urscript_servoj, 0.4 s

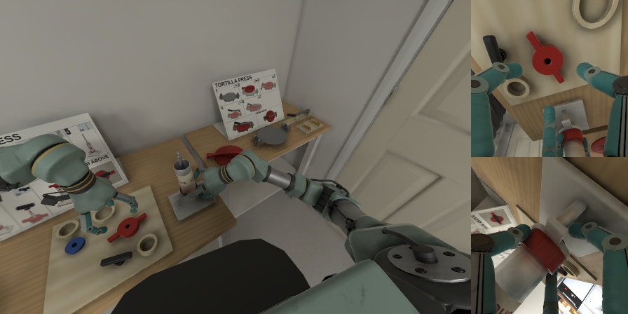R joints 39 33 -50 112 -138 68 33, 500 -11 52, 32 72 -62, -92 7 -39, 61, tips 0 -35 146, 31 18 147, -37 25 148. L joints 100 46 -107 115 -116 91 65, 458 219 106, 4 -2 -100, 91 41 3, 77, tips 0 47 147, 40 -23 146, -41 -23 147. Torso joints 343. Base. Camera 103 -27 574, 68 -25 -69, -35 -94 0
servoj([0.6885, 0.5756, -0.8686, 1.9619, -2.4058, 1.1826, 0.5675]) # right
rq_move(145) # right
set_thumb([0.000, -0.035, 0.146]) # right
set_index([0.031, 0.018, 0.147]) # right
set_middle([-0.037, 0.025, 0.148]) # right
servoj([1.7534, 0.8066, -1.8751, 2.0004, -2.0324, 1.5906, 1.1306]) # left
rq_move(116) # left
set_thumb([0.000, 0.047, 0.147]) # left
set_index([0.040, -0.023, 0.146]) # left
set_middle([-0.041, -0.023, 0.147]) # left
set_torso([0.343])
set_base([0.000, 0.000, 0.0000])

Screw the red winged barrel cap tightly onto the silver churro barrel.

servoj([0.6842, 0.5797, -0.8700, 1.9680, -2.4114, 1.1833, 0.5690]) # right
rq_move(172) # right
set_thumb([0.000, -0.018, 0.140]) # right
set_middle([-0.019, 0.011, 0.144]) # right
servoj([1.6799, 0.8018, -1.8922, 1.9624, -2.0562, 1.5602, 1.1659]) # left
set_thumb([0.000, 0.046, 0.147]) # left
set_index([0.041, -0.024, 0.147]) # left
